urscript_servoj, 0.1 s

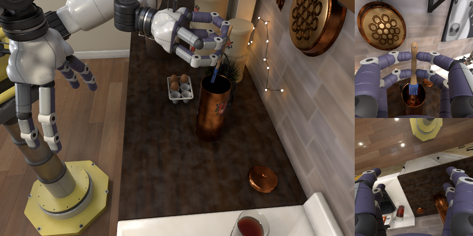R joints 125 13 -87 85 -56 102 142, 571 0 1265, 0 0 -100, -41 91 0, 202, tips 29 -117 235, 29 116 235, -29 116 235, -29 -116 235. L joints 120 55 -99 121 -149 81 -6, 849 416 1355, 96 24 -12, 24 -97 0, 10, tips 29 18 210, 29 -17 210, -29 -18 210, -29 18 210. Torso joints 572. Camera 1091 -228 1765, -37 56 -74, 83 55 1
servoj([2.1815, 0.2286, -1.5256, 1.4802, -0.9845, 1.7888, 2.4837]) # right
rq_move(0) # right
set_thumb([0.029, -0.117, 0.235]) # right
set_index([0.029, 0.116, 0.235]) # right
set_middle([-0.029, 0.116, 0.235]) # right
set_ring([-0.029, -0.116, 0.235]) # right
servoj([2.0990, 0.9540, -1.7360, 2.1169, -2.6069, 1.4054, -0.0970]) # left
rq_move(243) # left
set_thumb([0.029, 0.018, 0.210]) # left
set_index([0.029, -0.017, 0.210]) # left
set_middle([-0.029, -0.018, 0.210]) # left
set_ring([-0.029, 0.018, 0.210]) # left
set_torso([0.572])

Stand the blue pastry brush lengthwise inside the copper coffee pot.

servoj([2.0677, 0.9565, -1.7594, 2.1203, -2.6342, 1.3948, -0.0722]) # left
rq_move(255) # left
set_thumb([0.029, 0.014, 0.208]) # left
set_index([0.029, -0.011, 0.207]) # left
set_middle([-0.029, -0.011, 0.207]) # left
set_ring([-0.029, 0.011, 0.207]) # left
